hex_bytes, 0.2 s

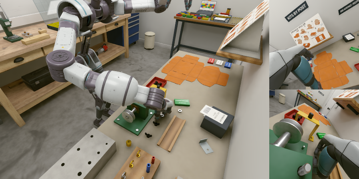R 161 657 571, 1 100 0, 75 -1 66, 5, tips 24 39 133, 27 76 134, 9 54 86. L 293 193 1154, 0 100 0, -91 0 42, 119, tips 22 14 152, 30 -130 154, 6 -130 154. Base. Camera 656, 0 63 78, 100 0 0

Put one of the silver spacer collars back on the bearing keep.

8048017FA800800800FFF8008008008008008008008017EE800800800800800800000800800800800800800800800800800800800
